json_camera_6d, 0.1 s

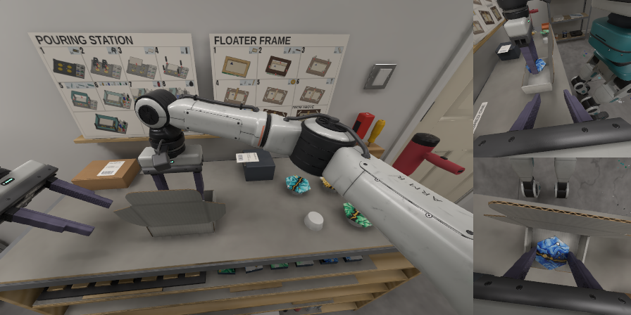R -145 119 446, 1 82 58, -100 5 -6, 79. L -325 135 367, 76 49 42, 8 58 -81, 60. Base. Head -12 35. Camera 1290, 0 -81 -58
{"right": {"position": [-0.145, 0.119, 0.446], "rotation": [0.081, 0.575, -0.814, -0.997, 0.052, -0.062], "gripper": 0.079}, "left": {"position": [-0.325, 0.135, 0.367], "rotation": [0.643, -0.652, -0.402, 0.078, 0.577, -0.813], "gripper": 0.060}, "base": [0.000, 0.000, 0.000], "head": [-0.201, 0.619]}

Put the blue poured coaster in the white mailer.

{"right": {"position": [-0.153, 0.119, 0.446], "rotation": [0.083, 0.577, -0.812, -0.997, 0.049, -0.066], "gripper": 0.064}, "left": {"position": [-0.325, 0.135, 0.367], "rotation": [0.642, -0.653, -0.402, 0.078, 0.577, -0.813], "gripper": 0.060}, "base": [0.000, 0.000, 0.000], "head": [-0.200, 0.619]}
